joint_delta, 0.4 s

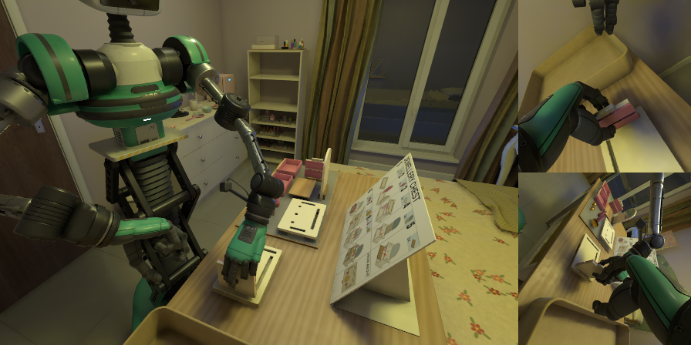R joints 25 56 -28 96 98 -65 -91, 478 -245 186, 40 11 -91, -11 99 7, 40, tips 15 19 124, 24 74 125, 6 74 125, -10 40 66, -22 39 60. L joints 64 -5 -78 31 98 -51 -52, 532 -112 85, -10 -4 -99, -27 96 -1, 29, tips 15 -25 124, 23 -68 126, 7 -68 125, -10 -41 65, -21 -40 59. Torso joints 398. Base. Camera 840 -406 575, -55 69 -46, 78 62 -1

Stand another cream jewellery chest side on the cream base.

R500500500501500500501499t500500500i500500500m500499500r500500501l501500500 L548585483667480474622500t500500500i500500500m500500500r500501500l500501501 B500500500
